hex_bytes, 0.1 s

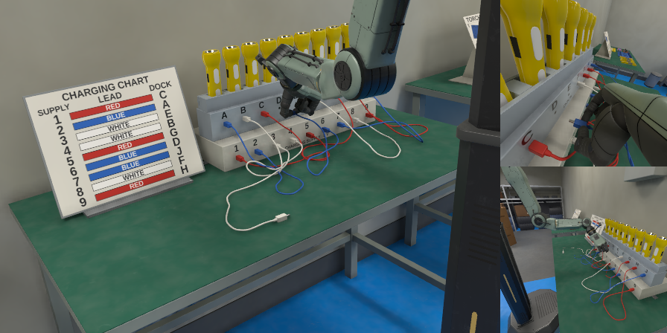R 95 484 1463, -25 91 34, 81 0 59, 1, tips 22 41 129, 25 68 131, 8 54 76, -13 52 67. Base. Camera 599, -3 40 92, 100 7 0

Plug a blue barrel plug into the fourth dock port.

85E80682A7E080383AFFF800800800800800800800800800800800800800800800
